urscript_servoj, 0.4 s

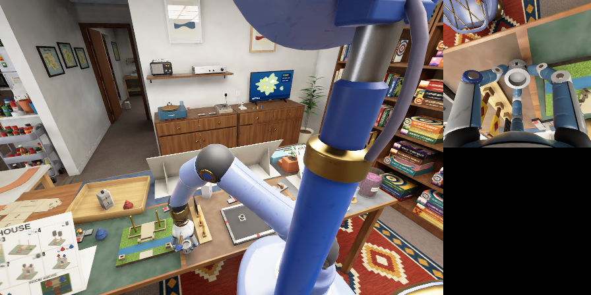R joints -65 46 -16 105 21 33 -16, 323 357 47, 0 -2 -100, 63 78 -1, 38, tips 0 -26 147, 24 14 146, -23 14 146. Torso joints 580. Base. Camera -215 294 801, 87 -17 -47, -20 -98 -2
servoj([-1.1293, 0.8007, -0.2761, 1.8395, 0.3740, 0.5755, -0.2795])
rq_move(186)
set_thumb([0.000, -0.026, 0.147])
set_index([0.024, 0.014, 0.146])
set_middle([-0.023, 0.014, 0.146])
set_torso([0.580])
set_base([0.000, 0.000, 0.0000])

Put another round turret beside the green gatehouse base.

servoj([-1.1357, 0.8385, -0.2880, 1.8310, 0.4215, 0.5540, -0.3207])
rq_move(214)
set_thumb([0.000, -0.018, 0.144])
set_index([0.015, 0.007, 0.142])
set_middle([-0.015, 0.009, 0.143])
